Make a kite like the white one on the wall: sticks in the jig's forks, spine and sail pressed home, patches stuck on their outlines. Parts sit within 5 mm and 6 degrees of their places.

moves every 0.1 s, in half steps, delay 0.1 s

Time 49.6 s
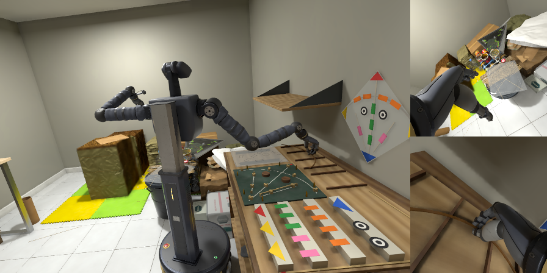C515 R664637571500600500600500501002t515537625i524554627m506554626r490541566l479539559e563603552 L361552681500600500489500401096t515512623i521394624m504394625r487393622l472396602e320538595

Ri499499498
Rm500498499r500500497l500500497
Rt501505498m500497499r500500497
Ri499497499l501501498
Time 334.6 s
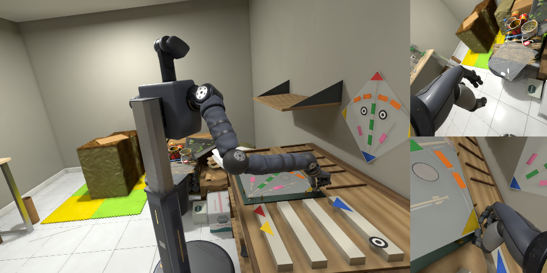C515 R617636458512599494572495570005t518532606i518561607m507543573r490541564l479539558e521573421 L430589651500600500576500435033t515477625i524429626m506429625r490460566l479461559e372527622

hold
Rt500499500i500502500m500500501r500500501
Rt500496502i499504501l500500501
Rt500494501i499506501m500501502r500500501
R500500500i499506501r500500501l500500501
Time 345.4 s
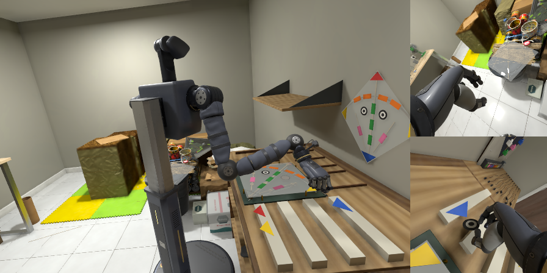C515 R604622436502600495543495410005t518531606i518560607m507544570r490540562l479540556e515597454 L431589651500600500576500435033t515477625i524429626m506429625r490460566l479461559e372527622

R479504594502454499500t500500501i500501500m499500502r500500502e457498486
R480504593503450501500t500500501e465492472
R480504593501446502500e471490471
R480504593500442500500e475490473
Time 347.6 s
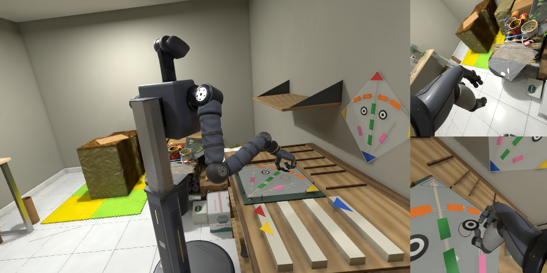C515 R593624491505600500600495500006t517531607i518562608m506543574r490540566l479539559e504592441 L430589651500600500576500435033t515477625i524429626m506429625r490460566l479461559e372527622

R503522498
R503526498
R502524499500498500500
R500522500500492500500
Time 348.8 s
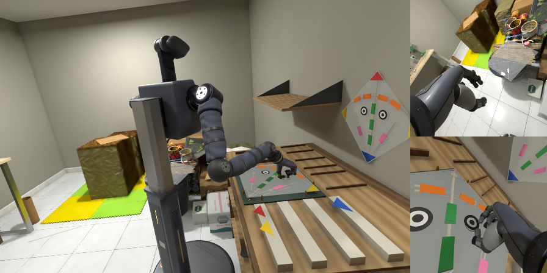C515 R592634490505600501594495533006t517532606i518562608m506543574r490540566l479539559e506583428 L430589651500600500576500435033t515477625i524429626m506429625r490460566l479461559e372527622

R500500500500496500500
R500498500
Rt500500501
hold
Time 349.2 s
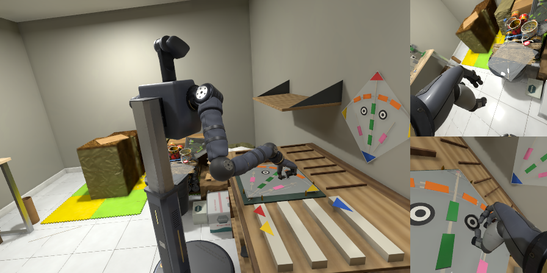C515 R592634490504600501593495538006t517531606i518562608m506543574r490540566l479539559e508581426 L430589651500600500576500435033t515477625i524429626m506429625r490460566l479461559e372527622

hold
R502502499
R503504498499500503500
R505504497t500501500
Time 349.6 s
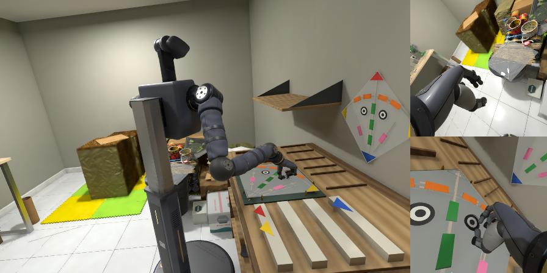C515 R593635490504600501593496537006t518531607i518562608m506543574r490540566l479539559e508581426 L430589651500600500576500435033t515477625i524429626m506429625r490460566l479461559e372527622

R505504497498500504500
R503504498499500505500
R502504499
R502504499499500503500
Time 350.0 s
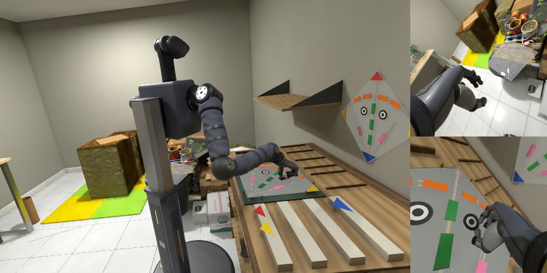C515 R593636489501600500593499538006t517532607i518562608m506543574r490540566l479539559e510581426 L431589651500600500576500435033t515477625i524429626m506429625r490460566l479461559e372527622

R500502500
hold
hold
hold
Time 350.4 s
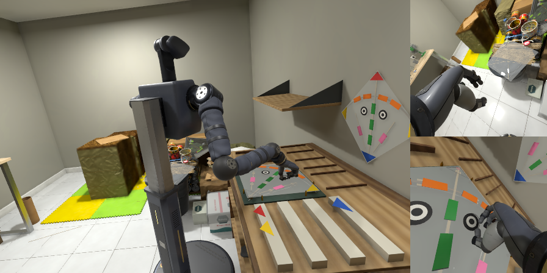C515 R593636489500600500593500538006t517532607i518562608m506543574r490540566l479539559e511581426 L430589651500600500576500435033t515477625i524429626m506429625r490460566l479461559e372527622

hold
R497500499
hold
hold
hold
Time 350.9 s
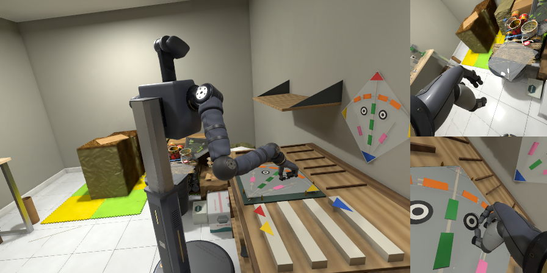C515 R593636489500600500593500538006t518532607i518562608m506543574r490540566l479539559e511581426 L430589651500600500576500435033t515477625i524429626m506429625r490460566l479461559e372527622

hold
R501492502
R500486500
R503484498
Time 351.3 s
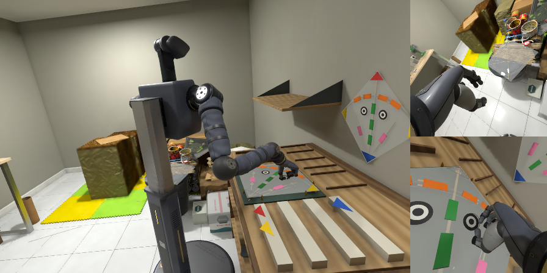C515 R593635489500600500593500538006t518532607i518562608m506543574r490540566l479539559e511581426 L431589651500600500576500435033t515477625i524429626m506429625r490460566l479461559e372527622

R505488497
R510496497
R509502495
R507508496
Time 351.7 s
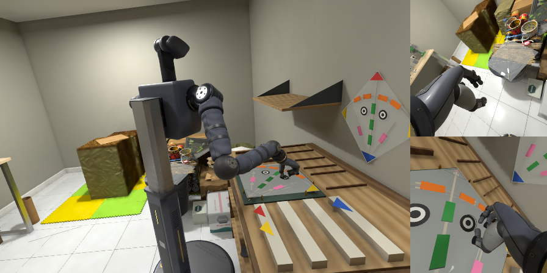C515 R595633488500600500593500538006t518532607i518562608m506543574r490540566l479539559e512580425 L430589651500600500576500435033t515477625i524429626m506429625r490460566l479461559e372527622

R502512499
hold
hold
R500500500
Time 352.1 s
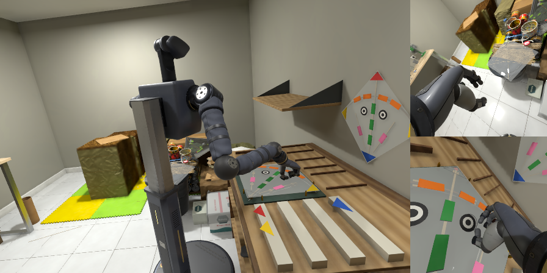C515 R595635488500600500593500538006t518532607i518562608m506543574r490540566l479539559e512580426 L430589651500600500576500435033t515477625i524429626m506429625r490460566l479461559e372527622

hold
R500500500500502500500t500495500i499504500
R498494501499508498500t499488501i498513500
R498490504499518498500t498486501i498514500
R495492508500532500500t499489501
R494496510500542500500t499494500e474544555
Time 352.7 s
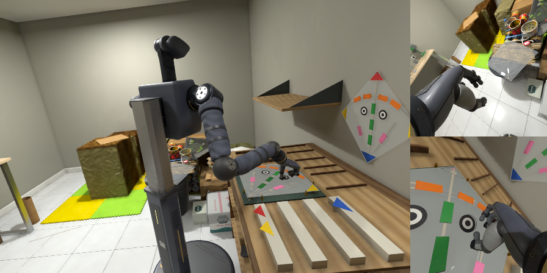C515 R595634489501600500596499529024t516520607i516575608m506544574r490540566l479539559e509585431 L431589651500600500576500435033t515477625i524429626m506429625r490460566l479461559e372527622

R495500512499546498500t499498499e473546565
R495500512499548498500t500499499e474544571
R495500512499548498500
R494500513499548498500
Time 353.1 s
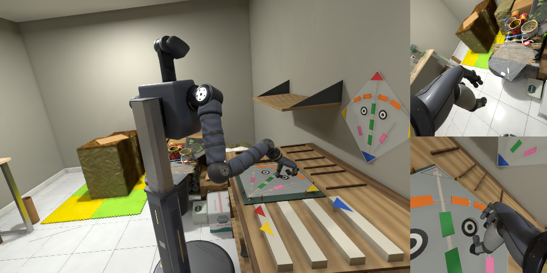C515 R594633491501600500600499499029t516517607i516577608m506544574r490540566l479539559e505592441 L430589651500600500576500435033t515477625i524429626m506429625r490460566l479461559e372527622

R494500513499548498500e501522553
R494500510499548498500e522510529
R498502508499542498500e527506519
R497506506500534500500
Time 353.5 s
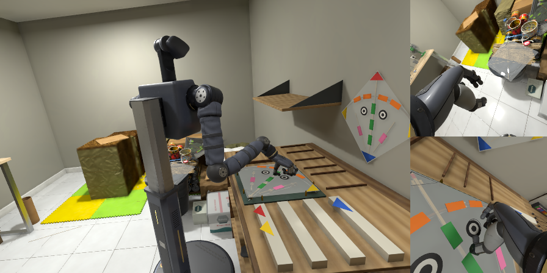C515 R592633493502600499593497464029t516516607i516577608m506544574r490540566l479539559e505597453 L430589651500600500576500435033t515477625i524429626m506429625r490460566l479461559e372527622

R499510505500522500500e509506520
R498512504500512500500e510500501
hold
hold
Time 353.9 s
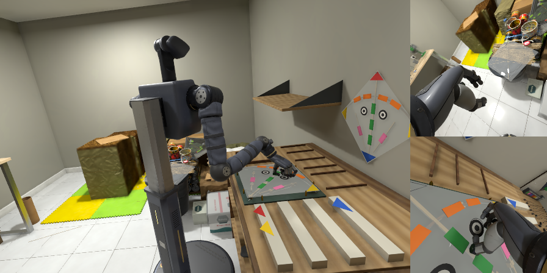C515 R592635495503600498585497447029t516516607i516577608m506544574r490540566l479539559e508598456 L430589651500600500576500435033t515477625i524429626m506429625r490460566l479461559e372527622

hold
R500504500
R500508500
hold
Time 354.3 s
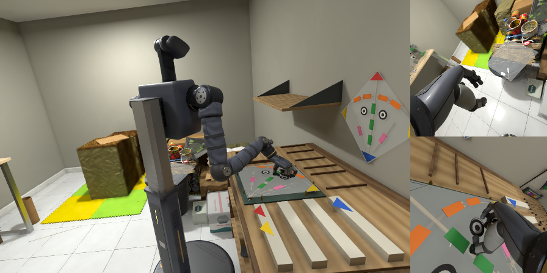C515 R592636494503600498585497447029t516516607i516577608m506544574r490540566l479539559e508598456 L431589651500600500576500435033t515477625i524429626m506429625r490460566l479461559e372527622

R499504498
R501506497
R503504498
R507504496
R508504493
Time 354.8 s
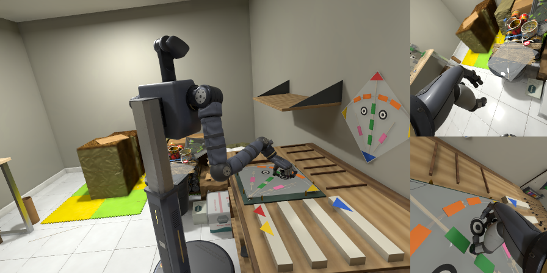C515 R592636494502600499585497448029t516516607i516577608m506544574r490540566l479539559e508598456 L430589651500600500576500435033t515477625i524429626m506429625r490460566l479461559e372527622

R508504493
R508506493
R509506495
Rt500502500
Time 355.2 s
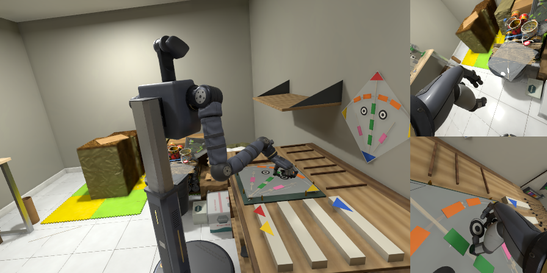C515 R593636494502600499585497448030t516515607i516577608m506544574r490540566l479539559e508598456 L430589651500600500576500435033t515477625i524429626m506429625r490460566l479461559e372527622

hold
Rt500503499
R506506494
R502506496
R499506498t500503499
R500504500
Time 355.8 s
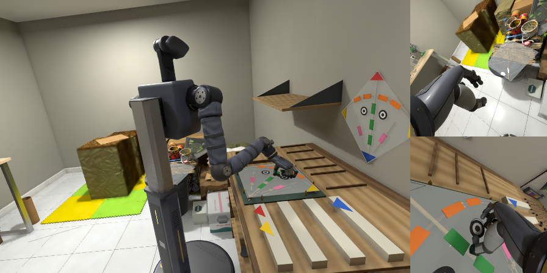C515 R593636494502600499585497448030t516516607i516577608m506544574r490540566l479539559e508598456 L430589651500600500576500435033t515477625i524429626m506429625r490460566l479461559e372527622

R500502500
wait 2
Rt499501500
R502500496
R504500495
R506502494
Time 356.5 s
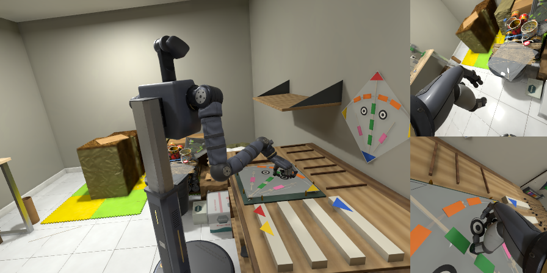C515 R592636494502600498585497448028t516517607i516577608m506544574r490540566l479539559e508598456 L430589651500600500576500435033t515477625i524429626m506429625r490460566l479461559e372527622

Rt499500500
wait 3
R504502495
hold
R506500494
Rt500502499
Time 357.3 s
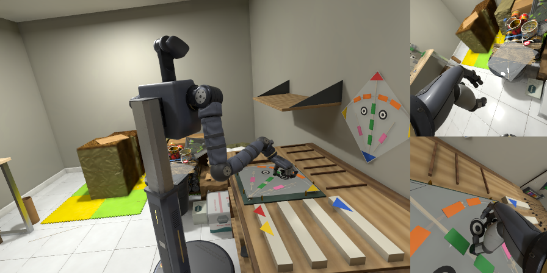C515 R593636494502600498585497448030t516515607i516577608m506544574r490540566l479539559e508598456 L430589651500600500576500435033t515477625i524429626m506429625r490460566l479461559e372527622

R507500496
R507500496
hold
Rt499503498
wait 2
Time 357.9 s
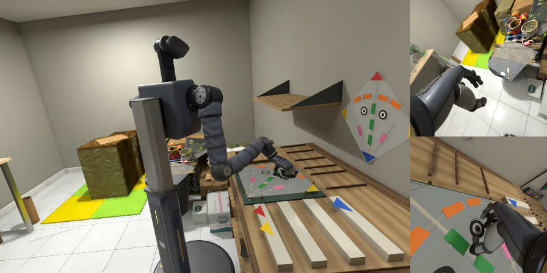C515 R593636494502600498585497448030t516516607i516577608m506544574r490540566l479539559e508598456 L430589651500600500576500435033t515477625i524429626m506429625r490460566l479461559e372527622

R506500494501500502500
R504498495502500503500
R505498497502500503500
R505498497502500503500
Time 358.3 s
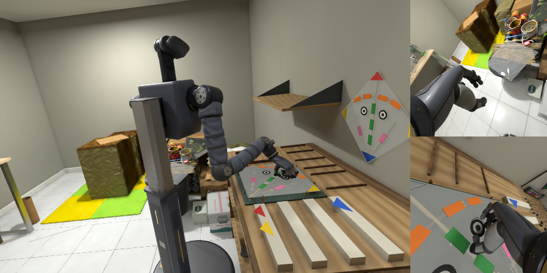C515 R593636494501600499585499448028t516517606i516577608m506544574r490540566l479539559e509598456 L430589651500600500576500435033t515477625i524429626m506429625r490460566l479461559e372527622

R503498498
R503498498501500502500
Rt500500499
hold
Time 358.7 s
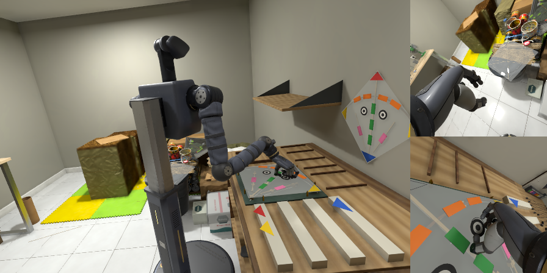C515 R593636493499600500585501448027t516518606i516577608m506544574r490540566l479539559e509598456 L430589651500600500576500435033t515477625i524429626m506429625r490460566l479461559e372527622

R502498499
Rt500499500
hold
R500500500499500498500
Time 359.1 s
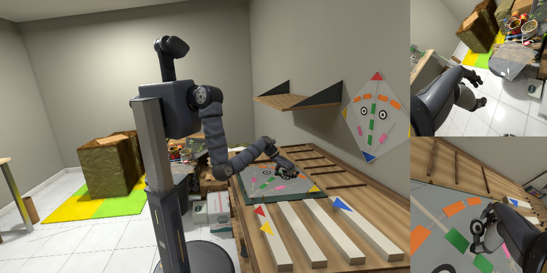C515 R594636493499600500585501447027t516518606i516577608m506544574r490540566l479539559e509598456 L431589651500600500576500435033t515477625i524429626m506429625r490460566l479461559e372527622

R497502499497500495500
R496504500496500493500
R497506499497500495500
hold
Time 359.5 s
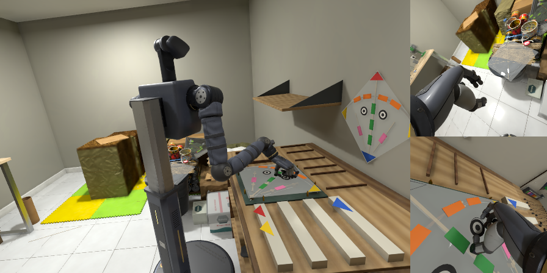C515 R593636493503600498585497448028t516517606i516577608m506544574r490540566l479539559e508598456 L430589651500600500576500435033t515477625i524429626m506429625r490460566l479461559e372527622

R500504500
Rt500499501
hold
Rt501498501
Rt501505500i500495500
Ri501495500
R498506501i501495500
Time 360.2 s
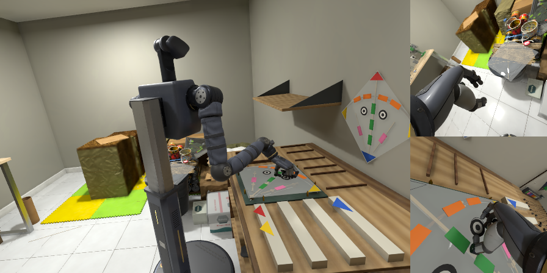C515 R593636493503600498585496448026t516518607i516574608m506544574r490540566l479539559e508598456 L430589651500600500576500435033t515477625i524429626m506429625r490460566l479461559e372527622

Rt500501499i500499499
Rt501505499i501496498m501500498r500500498l500500499
Rt501511498i501490496m501500497r500500497l501500497
Rt502517496i502486494m500500497
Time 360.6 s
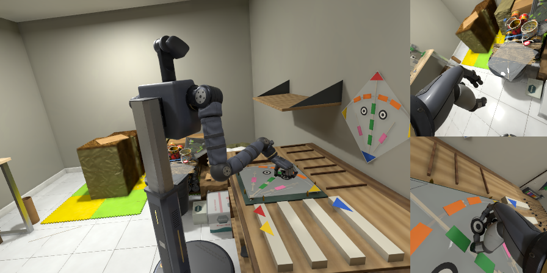C515 R593636494503600498585496448022t516520606i517570606m506544573r490540565l479539559e508598456 L430589651500600500576500435033t515477625i524429626m506429625r490460566l479461559e372527622

Rt502515496i502490496m500500497r500500497l501501497
R506502494t501502500i498507504m500500502r500500502l500500502
Rt501499501i498511505m500500502
R507500496t501497502i498510504r500500502l500500503
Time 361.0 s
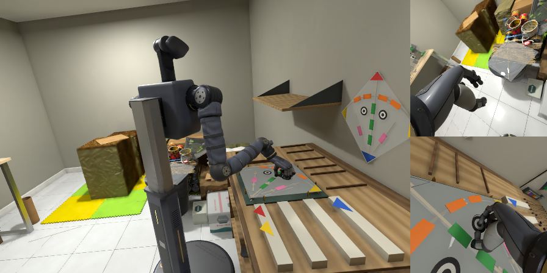C515 R592637494503600498585496448010t516527605i519560603m506543571r491540563l479539556e507598456 L430589652500600500576500435033t515477625i524429626m506429625r490460566l479461559e372527622

R502502499m500500502r499500502
Rl500500501
hold
Rt500499501
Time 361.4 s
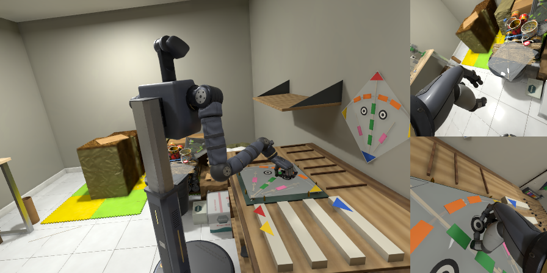C515 R593636493503600498585496448018t517524606i517570607m506543574r490540566l479539559e508598456 L430589651500600500576500435033t515477625i524429626m506429625r490460566l479461559e372527622

hold
hold
R498502501
R497500502
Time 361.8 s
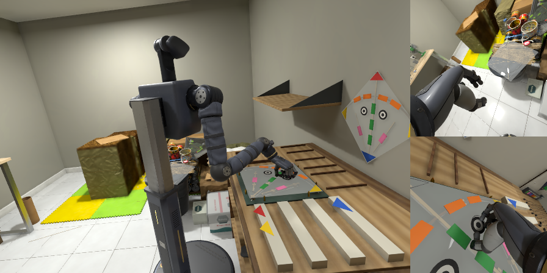C515 R593636493503600498585496448018t517524606i517570607m506543574r490540566l479539560e508598456 L430589651500600500576500435033t515477625i524429626m506429625r490460566l479461559e372527622

R497498502
R497496502
R498490501
R500484500
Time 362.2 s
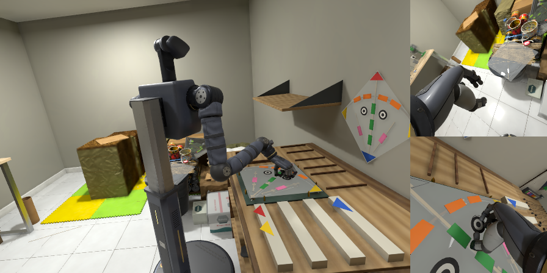C515 R592636494503600498585496448018t517523607i517570607m506543574r490540566l479539560e507598456 L431589651500600500576500435033t515477625i524429626m506429625r490460566l479461559e372527622

R500488500t500500499
hold
R500500500
hold
Re507498491
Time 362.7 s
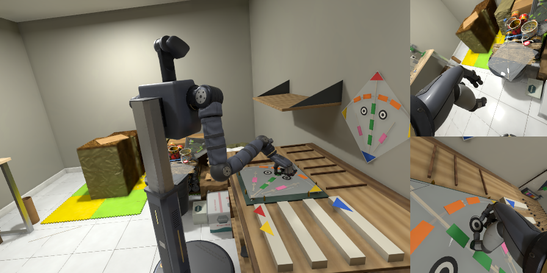C515 R592634494503600498585496448018t517524606i517570607m506543574r490540566l479539560e508598456 L430589651500600500576500435033t515477625i524429626m506429625r490460566l479461559e372527622

Re524488470
Re542478450
Re553470444
Re555468447
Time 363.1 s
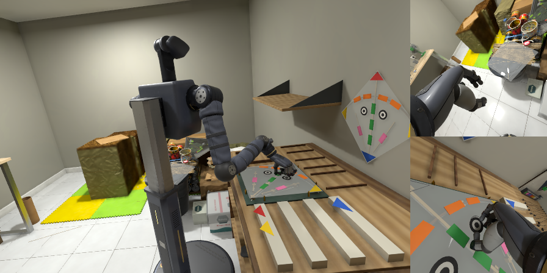C515 R592634494503600498585496448018t517524606i517570607m506543575r490540566l479539560e512596451 L430589651500600500576500435033t515477625i524429626m506429625r490460566l479461559e372527622

Re558464452
Re558460457
Re558458461
Re545468474
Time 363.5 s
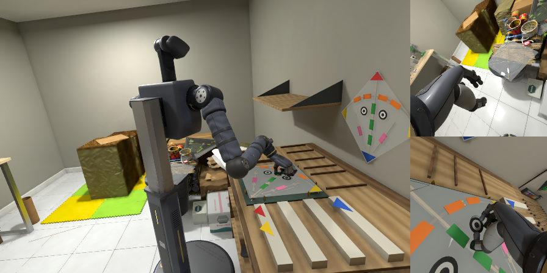C515 R592634494503600498585496447018t517524606i517570607m506543575r490540566l479539560e524588440 L430589651500600500576500435033t515477625i524429626m506429625r490460566l479461559e372527622

hold
hold
hold
R500478500
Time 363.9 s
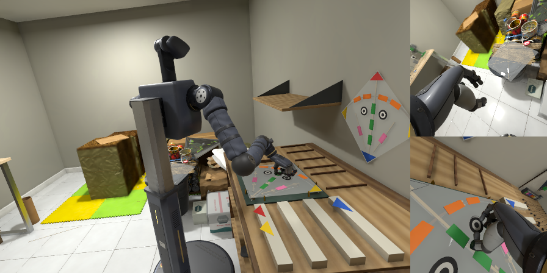C515 R592634494503600498585496447018t517524606i517570607m506543575r490540566l479539560e530584437 L431589651500600500576500435033t515477625i524429626m506429625r490460566l479461559e372527622

R494458494500502500500t500503499i501497499m500500499r500500499l500500499
R475458469500514500500t500502500i500498500m499500500r501500500l501500500e487488478
R452472442500526500500t500504499i500496499m500500499r500500499l500500499e464488466
R439484424500534500500t500499501i500501501m500500501r500500501l500500501e442492460
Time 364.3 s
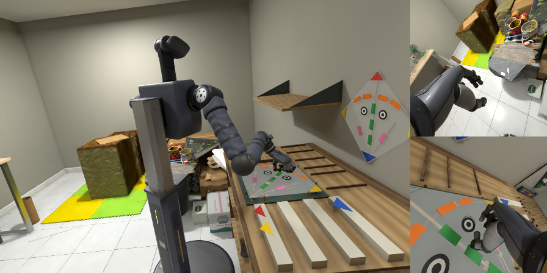C515 R589627490503600498581496442015t517525606i517568607m506543574r490540566l479539559e529583435 L431589651500600500576500435033t515477625i524429626m506429625r490460566l479461559e372527622

R432494417500536500500t500499501i500501501e428492461
R433498414500538500500t500499501e423490464
R437498412499540498500e421486468
R442498409497540499500m500500499r500500499l501500499e421482472
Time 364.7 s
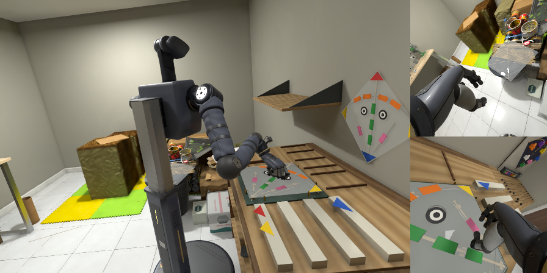C515 R575625472503600498563496422016t517525607i517569608m506543575r490540567l478539560e515580426 L430589651500600500576500435033t515477625i524429626m506429625r490460566l479461559e372527622

R447500406498540501500e420478475
R450500404498540501500e422476478
R450498404500540500500e423474483
R441498412500538500500e418470488
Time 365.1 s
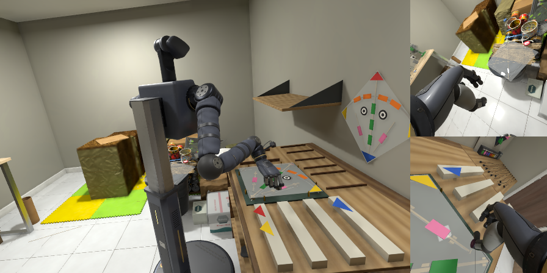C515 R563625452502600496537496407016t517525607i517569608m506543574r490540566l479539559e497576421 L430589651500600500576500435033t515477625i524429626m506429625r490460566l479461559e372527622

R427498420498536501500e413468493
R417498430498532501500e409464500
R415502439498530501500e410462504
R425516451497526499500e423468511
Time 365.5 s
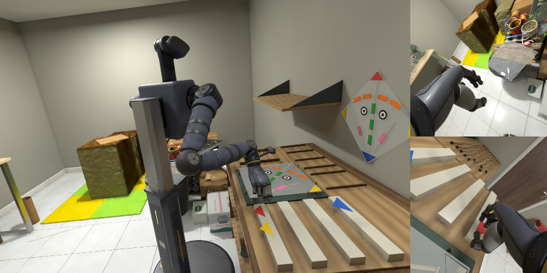C515 R547624435501600496512496401016t517525607i517569608m506543574r490540566l479539559e479569419 L430589651500600500576500435033t515477625i524429626m506429625r490460566l479461559e372527622

R442532465499518498500
R467542480500510500500
R490544492
R502540499
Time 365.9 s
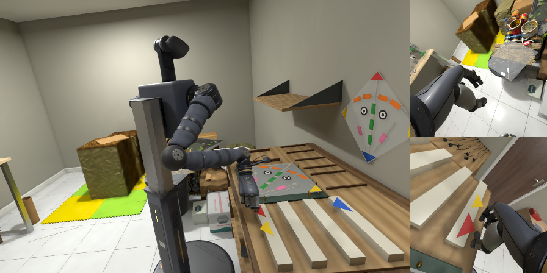C515 R537631429501600496501496400016t517525607i517569608m506543574r490540566l479539559e466564422 L430589651500600500576500435033t515477625i524429626m506429625r490460566l479461559e372527622

R501530502
R501516502
hold
hold
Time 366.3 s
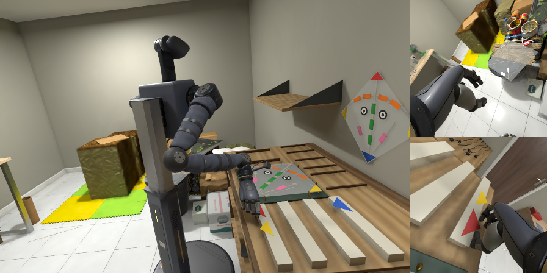C515 R537637429500600495501495400016t517525607i517569608m506543574r490540566l479539559e466566424 L430589651500600500576500435033t515477625i524429626m506429625r490460566l479461559e372527622

hold
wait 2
Rt500505500i500495500
R501500502
Rt501504500i501495500
